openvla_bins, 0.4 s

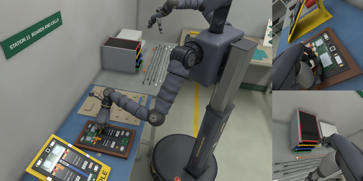R 132 -429 1437, -4 79 61, -67 -47 57, 96, tips 15 -12 123, 21 106 124, 4 106 125, -13 107 122, -28 104 102. L -223 224 1221, -18 77 61, 18 -58 79, 5, tips 18 -32 107, 19 -59 108, 6 -45 66, -10 -41 60, -22 -40 54. Base. Camera 957, 5 -79 -61

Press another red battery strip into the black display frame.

128 128 128 128 128 128 255 128 128 128 128 128 128 128 128 128 128 128 128 128 128 128 129 133 131 125 144 141 1 128 128 128 128 128 128 128 128 128 128 128 128 128 128 128 128 128 128
